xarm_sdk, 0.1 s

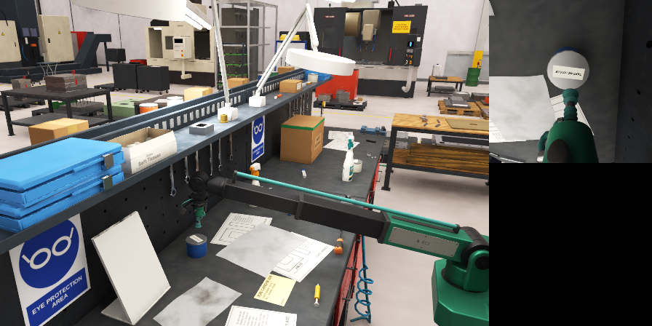R 1032 278 114, 5 0 -100, 100 -1 5, 40. Camera 338 1439 837, 37 -87 -32, -92 -39 1
arm.set_servo_cartesian([1031.7, 278.0, 114.3, 177.2, 0.0, 89.5])
arm.set_gripper_position(850)

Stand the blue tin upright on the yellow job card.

arm.set_servo_cartesian([1034.4, 286.9, 92.2, 179.8, 0.1, 89.5])
